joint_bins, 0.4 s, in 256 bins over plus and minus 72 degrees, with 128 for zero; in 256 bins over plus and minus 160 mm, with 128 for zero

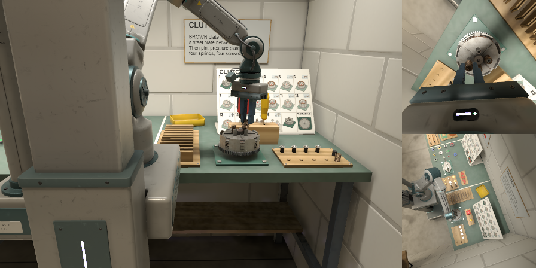R joints 3 39 -64 119 46 52 -49, 318 -343 917, 0 0 -100, 70 71 0, 17. Torso joints 499. Base. Camera -573 -177 1155, 95 -2 -31, -1 -100 1

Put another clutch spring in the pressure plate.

130 130 131 128 130 126 127 1 128 128 128 128
